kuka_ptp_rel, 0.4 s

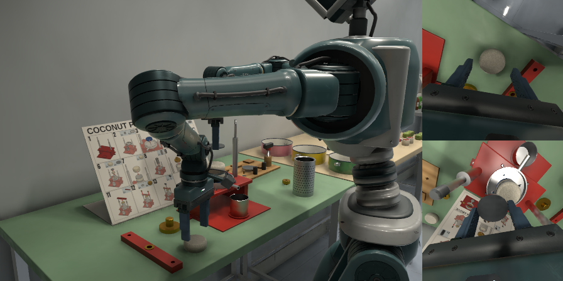R joints 90 35 -91 106 -90 89 -133, 430 -113 199, 0 0 -100, -41 91 0, 56. L joints 91 44 -122 119 -105 62 -107, 356 177 55, 0 0 -100, 9 100 0, 75. Torso joints 437. Base. Camera -38 929 485, 41 -88 -24, -91 -42 0

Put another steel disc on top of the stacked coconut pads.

R: PTP_REL {A1 -2.80, A2 -4.56, A3 -1.69, A4 0.41, A5 -3.16, A6 -2.27, A7 4.82}
R: GRIP(52.1)
